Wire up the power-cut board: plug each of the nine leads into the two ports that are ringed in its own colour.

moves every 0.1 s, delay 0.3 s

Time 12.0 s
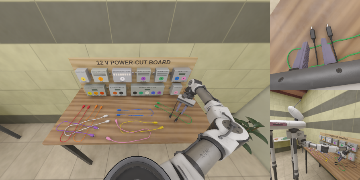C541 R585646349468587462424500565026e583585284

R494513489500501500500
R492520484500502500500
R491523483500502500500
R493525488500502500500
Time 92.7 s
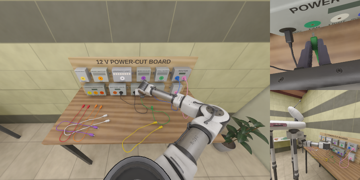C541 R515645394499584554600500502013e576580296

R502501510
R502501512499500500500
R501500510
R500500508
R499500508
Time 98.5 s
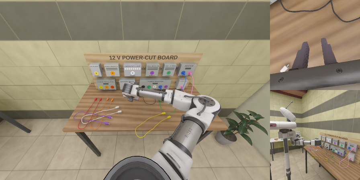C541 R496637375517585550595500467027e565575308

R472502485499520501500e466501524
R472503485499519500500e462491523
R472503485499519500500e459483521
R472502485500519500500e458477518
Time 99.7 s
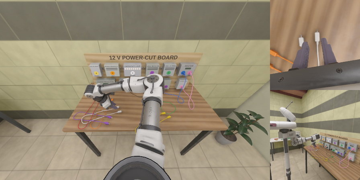C541 R462640356547586519537500407027e518564331

R474506484499511500500e476514504
R479505487500506500500e476493500
R487503492e479475496
R494501497e487478496
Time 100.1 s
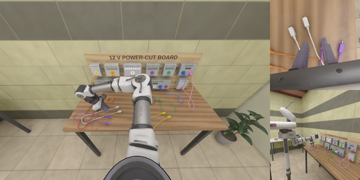C541 R451642350550587506513500401027e507569333

Re496490498
R500500501
hold
hold
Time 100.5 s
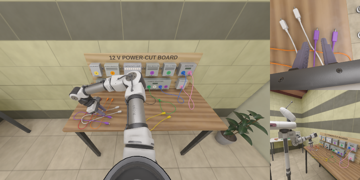C541 R446644347550586505510500400027e501562332

hold
R506506499500501501506e504500500
R512513499e506492498
R516520500500502502500e503483496
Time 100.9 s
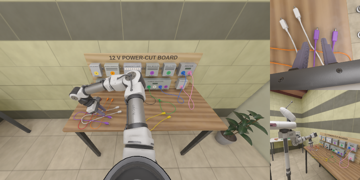C541 R446644347550587505510500400027e501562332

R515523500500502502500e497480495
R510525500e492486496
R505524500500500501500e489495498
R501517501e491498499
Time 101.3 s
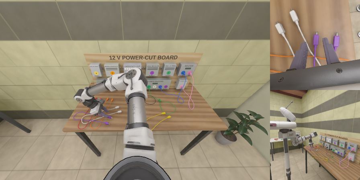C541 R452651347548588504507500400033e502557330

R500510500e493499499
R500505500e496498499
Re499500500
hold
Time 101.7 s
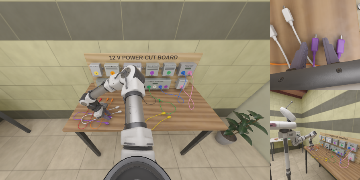C541 R453658347548588503507500400033e498555330

R500501500499500500467
hold
hold
hold
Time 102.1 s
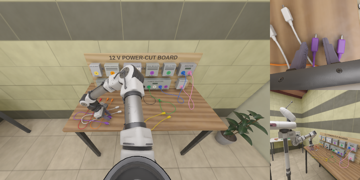C541 R453659347548588504507500400033e497555330

hold
hold
hold
hold
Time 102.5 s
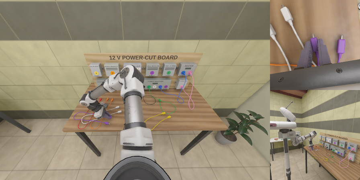C541 R453659347547588503507500400013e498555330

R500491500
R499480500e509493498
R497465501500497500500e517498500
R496455502500493499500e518496499
R493451503501487499500e511486495
R491452503501483498500e507486495
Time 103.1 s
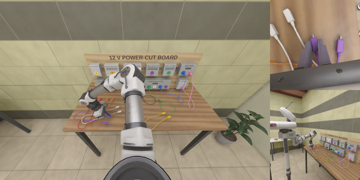C541 R453653347547588503507500400013e501554329

R491455503501480498500e506487495
R491457504500480498500
R491458504500480498500e505488495
R490458503501480498500e506490495
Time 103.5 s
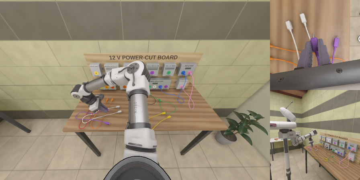C541 R449634348547587514527500404013e506549328

R490459503501480499500e507491495
R489459504501480499500e507494497
R490458504502480499500e507492496
R490459504502480498500e505487493
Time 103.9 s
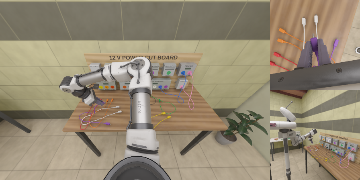C541 R445616350543586527554500416013e508543325

R490459504503480498500e504487493
R489460503503481497500e504495497
R489461503505481496500e502494496
R489462504507482496500e502490494
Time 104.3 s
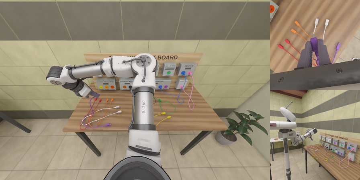C541 R441599351535585540576500435013e511539323

R490462503509483496500e503494497
R491464503510483496500e504497498
R491467503511483496500
R491467503512484497500e506495496
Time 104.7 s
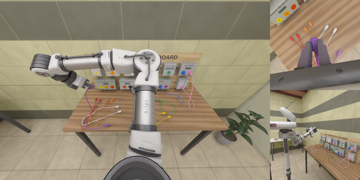C541 R436582353526579555591500457013e512537321

R490466502512484498500e507500499
R490466503513485498500e508500499
R490464504515486498500e505502500
R489461503516488499500e502502501
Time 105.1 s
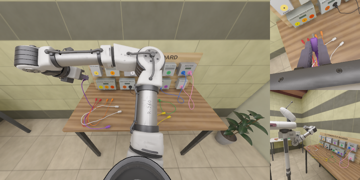C541 R432568354514568572598500481013e514535320

R487457503518493500500e494503503
R486453503519497500500e488496500
R485452503520499500500e483496499
R485449503521499500500e482497500
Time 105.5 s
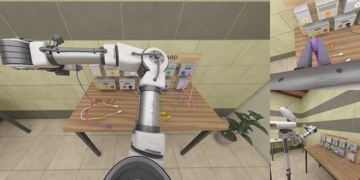C541 R428553355500551586600500500013e515536321

R485447504521500500500e479504504
R485445504520500500500e477506505
R486444504519500500500e476509505
R488441503518500501500e476509505
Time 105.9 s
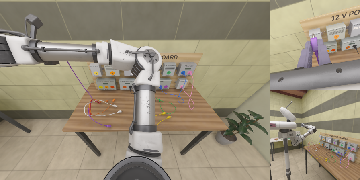C541 R421532357498525597600500502013e507535321

R491440503514500501500e476508504
R496441503511500500500e477507502
R505444503e483502499
R515448503503500500500e489500499
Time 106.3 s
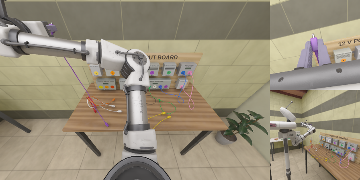C541 R416508358498499600600500502013e497539323

R530455503e506497499
R542467503e523496500
R552479502e536499502
R555489501e541506504
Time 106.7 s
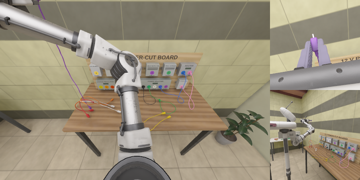C541 R419485359498492600600500502013e493539323

R556498501e543512504
R553502502e541514503
R535502501500501500500
hold
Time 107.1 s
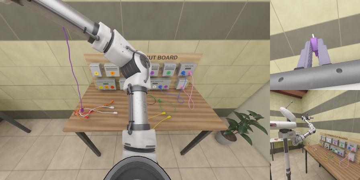C541 R440477360498491600600500502013e509541324

hold
hold
R501500501
hold
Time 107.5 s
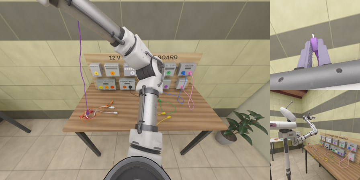C541 R452478360499491600600500501013e516543324

R500500500
R511502500
R533507501
R552511503
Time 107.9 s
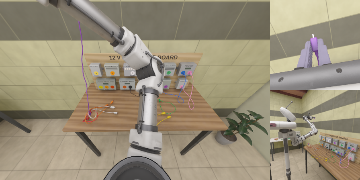C541 R452478360499491600600500501013e516543324

R558513504e543529499
R556515503500500500500e543530496
R554518502e540533495
R554520503e538535493
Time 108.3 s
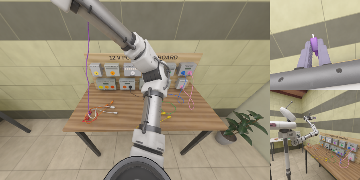C541 R467481361498491600600500502013e529552324

R553522504e536538491
R552523505e533540489
R551526505e530542487
R550528506498500500500e527540485
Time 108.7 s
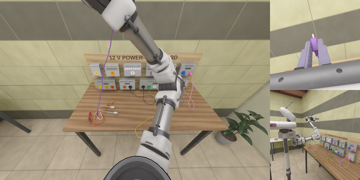C541 R489489362498491600600500502013e545567322

R549530507496500500500e526541483
R547533508495500500500e521538482
R545537509493500500500e517536482
R542540510490500500500e514533483
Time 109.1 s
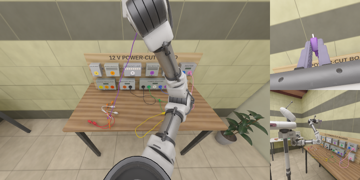C541 R510499364498493600600500502013e557584315

R539543511488500500500e512529483
R536546513486501500500e511524483
R533549514483501500500
R529551515481500500500
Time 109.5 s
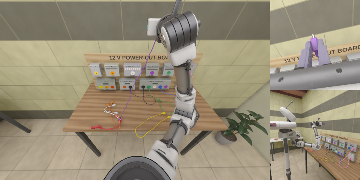C541 R528515368498505600600500502013e563598308

R525551514480499500500
R521550514480500500500e511505486
R519549514480500499500e517499481
R519549514480500499500e521492478
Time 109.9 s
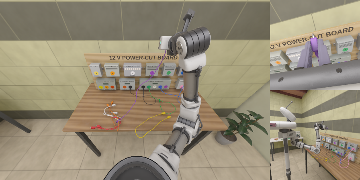C541 R542536374498528596600500502013e566606303

R517550515480500500500e521487478
R517552515480500500500e513493485
R517553515481500500500e508495490
R516555515483500500500e506498492
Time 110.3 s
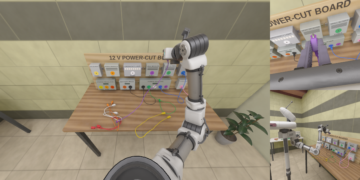C541 R550556380499555584600500502013e574603294

R517554515485500500500e503503494
R517553515488500500500e498511498
R517553515492500500500e495517499
R517554515495500499500e495522496
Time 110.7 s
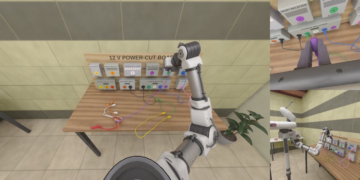C541 R557579387499575566600500501013e577603291

R517553515e495523494
R517552515
R518551515500500500500
R518552516
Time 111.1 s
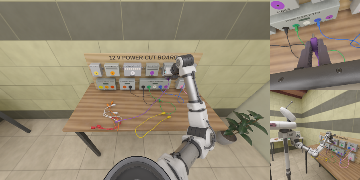C541 R564601393499582558600500502013e574611289

R517552518
R516551520
R516549523
R514542525
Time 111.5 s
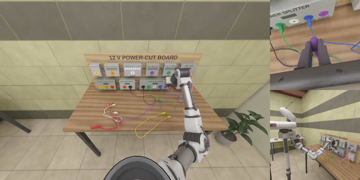C541 R571623400498582557600500502013e571621288

R510530526
R505517523
R502506518
R501500511
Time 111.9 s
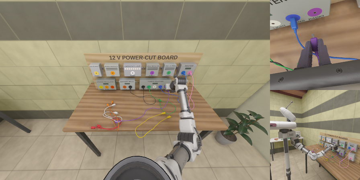C541 R578642410498582557600501502013e566623292

hold
hold
hold
hold
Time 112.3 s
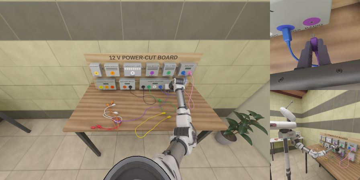C541 R579645416499582557600500502013e565621296

Re505495498
R499499501e512486495
Re517479493
R500498500e518475493
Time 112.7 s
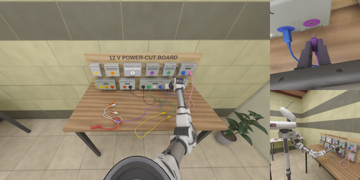C541 R579645416499582558600500502013e565620296

R501499500e517473493
Re514474495
R500499500500500500500e513471496
Re511471497
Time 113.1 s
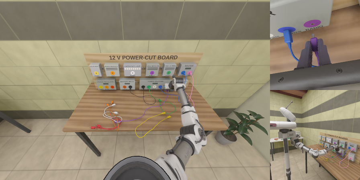C541 R578645416499582557600500502013e572610293

R500498501e509468498
Re507467499
Re505467500
R500499500
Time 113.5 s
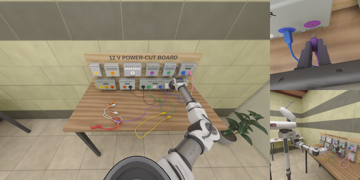C541 R578645416499582557600500502013e577598292

hold
hold
R500500500501500500500
hold
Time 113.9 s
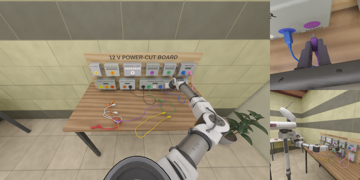C541 R579644416499582557600500502013e578589293

R500500501
R501500505499500499500
R502500510
R502499511
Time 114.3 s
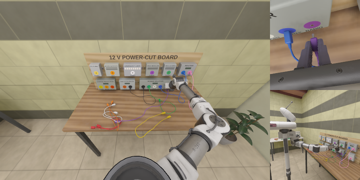C541 R579644416499582558600500502013e578590292

R500500509e493498511
R500500508e494496508
R500500508
R500500508
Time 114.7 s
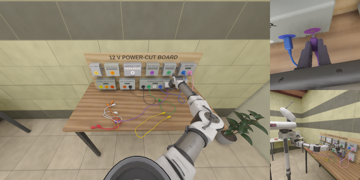C541 R579645420499582557600500502013e575590297

R500500509
R500500509
R500500508
hold
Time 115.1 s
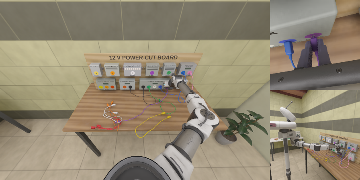C541 R579645423499583556600500502013e573589300

hold
R500500503
R500500501502500500514
R500499500
